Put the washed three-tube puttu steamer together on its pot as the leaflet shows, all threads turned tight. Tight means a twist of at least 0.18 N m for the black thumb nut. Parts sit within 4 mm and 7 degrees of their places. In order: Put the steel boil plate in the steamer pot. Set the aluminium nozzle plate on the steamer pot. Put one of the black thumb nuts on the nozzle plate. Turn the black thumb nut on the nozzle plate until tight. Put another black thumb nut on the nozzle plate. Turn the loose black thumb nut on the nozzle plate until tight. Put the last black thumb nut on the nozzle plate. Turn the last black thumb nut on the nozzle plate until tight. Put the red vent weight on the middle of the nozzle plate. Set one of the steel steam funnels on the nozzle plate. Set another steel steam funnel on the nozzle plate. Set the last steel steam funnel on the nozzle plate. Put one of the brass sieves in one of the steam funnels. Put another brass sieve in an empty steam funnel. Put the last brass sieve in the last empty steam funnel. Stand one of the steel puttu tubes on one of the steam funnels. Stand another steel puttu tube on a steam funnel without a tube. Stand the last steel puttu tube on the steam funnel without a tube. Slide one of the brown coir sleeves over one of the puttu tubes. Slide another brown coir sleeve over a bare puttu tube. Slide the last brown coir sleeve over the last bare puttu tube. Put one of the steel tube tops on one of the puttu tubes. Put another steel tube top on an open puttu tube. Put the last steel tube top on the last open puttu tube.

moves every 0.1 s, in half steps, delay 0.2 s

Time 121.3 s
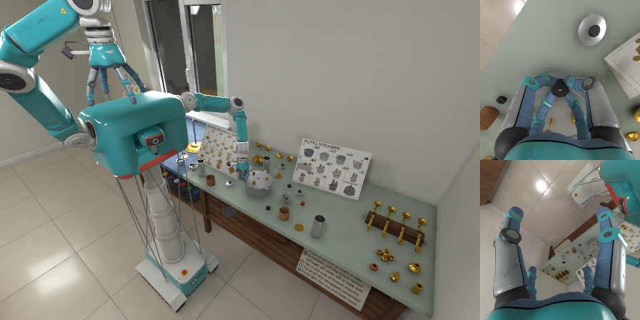C533 R421544406500600501561499579126t500427623i572500623m500572623r428500623e358526404 L508713532499600500419499558021t500517624i517500623m500483623r483500623e497619591

Lt500504499i504500499m500497499r497500499
Lt500512499i512500500m500489499r489500499
Lt500512499i512500500m500488500r485500499
Lt500509500r490500500
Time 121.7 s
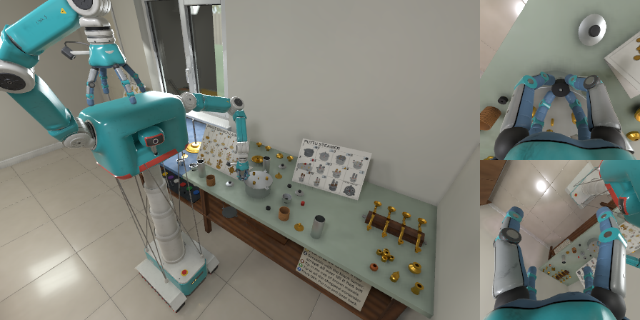C533 R421544406500600501561499579126t500427623i572500623m500572623r428500623e358526404 L508712531499600500420499559027t500520624i520500623m500480623r479500624e497619591

Lr496500500
hold
hold
hold
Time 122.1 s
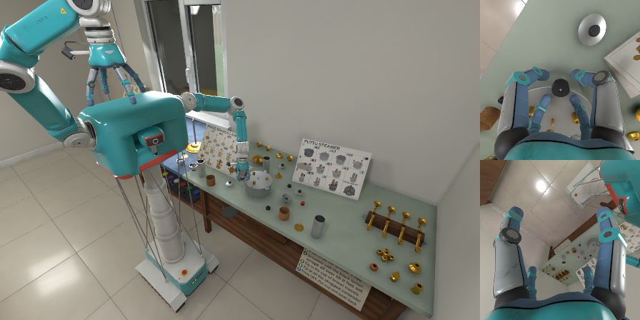C533 R421544406500600501561499579126t500427623i572500623m500572623r428500623e358526404 L508712531499600500420499560050t500532623i531500623m500468623r468500623e497619591

hold
L499496502
L499488502
L500478500499496497500
L500466500499480497500
L498460499500464500500
L498464499500464500500
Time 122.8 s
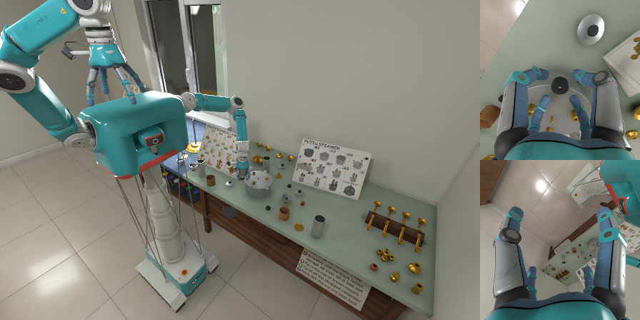C533 R421544406500600501561499579126t500427623i572500623m500572623r428500623e358526404 L508710532500600500419500558051t500532623i532500623m500468623r468500623e497617592

L499474502500472500500
L499484502500482500500
hold
hold
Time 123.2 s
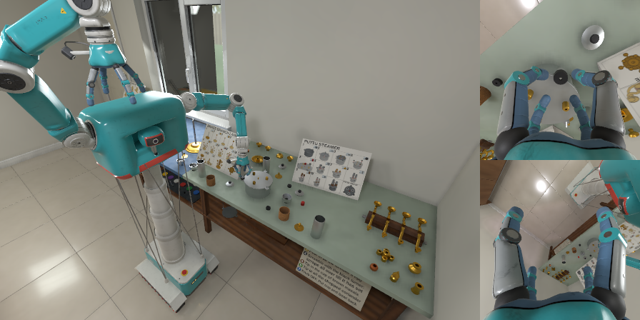C533 R421544406500600501561499579126t500427623i572500623m500572623r428500623e358526404 L508703532500600500407500537051t500532623i532500623m500468623r468500623e497614594

hold
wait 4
B503500500
B512500500
L501500498 B524500500
